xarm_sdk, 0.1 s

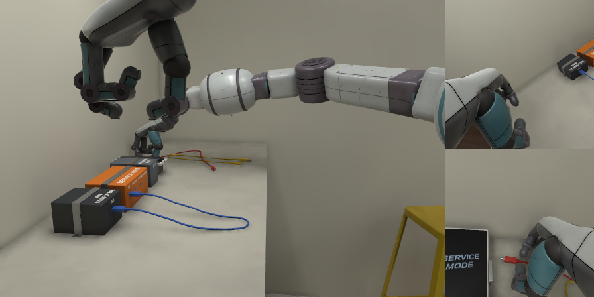R 845 -819 10, 11 13 -99, 76 -65 0, 6, tips 24 39 133, 27 77 135, 9 54 93. L 725 6 274, 0 0 -100, -98 22 0, 16, tips 24 -32 133, 25 -84 135, 9 -54 93. Base. Camera 642 444 337, -5 -97 -22, -100 5 0
right.set_servo_cartesian([844.8, -819.3, 9.7, 180.0, -9.8, 49.5])
right.set_gripper_position(46)
right.move_thumb(24.0, 39.1, 133.1)
right.move_index(26.6, 77.4, 134.9)
right.move_middle(8.7, 54.3, 93.0)
left.set_servo_cartesian([724.6, 6.0, 274.5, -179.8, -0.1, -102.8])
left.set_gripper_position(117)
left.move_thumb(24.3, -32.3, 133.2)
left.move_index(25.5, -84.3, 135.4)
left.move_middle(8.9, -54.0, 92.6)
base.move(0.0, 0.0, 0.0)

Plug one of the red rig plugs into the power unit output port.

right.set_servo_cartesian([844.8, -819.3, -0.3, 179.9, -9.8, 49.5])
right.set_gripper_position(42)
right.move_thumb(24.1, 39.5, 133.2)
right.move_index(25.9, 76.9, 135.5)
right.move_middle(8.0, 54.3, 92.6)
left.set_servo_cartesian([724.6, 5.8, 274.5, -179.8, -0.1, -102.8])
left.set_gripper_position(119)
left.move_thumb(24.5, -31.6, 133.0)
left.move_index(25.0, -84.1, 135.6)
left.move_middle(8.9, -54.0, 92.7)
base.move(0.0, -0.1, 0.0)
